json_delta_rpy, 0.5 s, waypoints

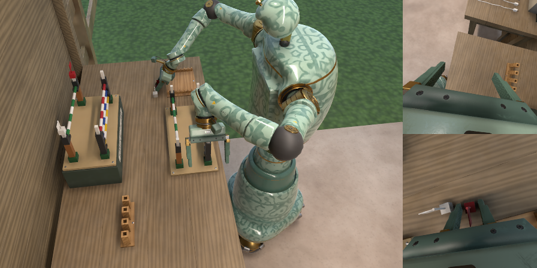R 547 -365 19, 50 -5 -86, -10 -99 0, 38. L 397 367 294, 1 50 -87, 100 -1 1, 110. Base. Camera 517 1054 1188, -9 -67 -74, -99 14 0

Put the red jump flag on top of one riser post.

{"right": {"position": {"x": -0.2, "y": -0.1, "z": 0.0}, "rotation": {"roll": 0.0, "pitch": -0.1, "yaw": 0.0}, "grip": 0.13}, "left": {"position": {"x": 0.2, "y": -0.1, "z": -0.5}, "rotation": {"roll": -0.2, "pitch": 0.0, "yaw": 0.7}}, "base": {"forward": 0.2, "left": 0.0, "turn_left": 0.0}}
